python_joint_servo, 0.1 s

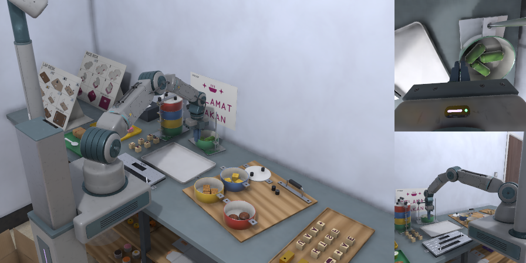R joints -21 70 -16 57 18 55 -72, 716 157 56, 0 0 -100, 97 -24 0, 2. Torso joints 606. Base. Camera -634 -1107 1091, 64 60 -47, 69 -73 1
arm.servo_j([-0.363, 1.224, -0.277, 0.997, 0.316, 0.953, -1.251])
arm.gripper.move(0.002)
torso.move(0.606)
base.move(0.000, 0.000, 0.000)

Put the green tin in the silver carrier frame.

arm.servo_j([-0.373, 1.226, -0.295, 1.003, 0.337, 0.945, -1.261])
arm.gripper.move(0.000)
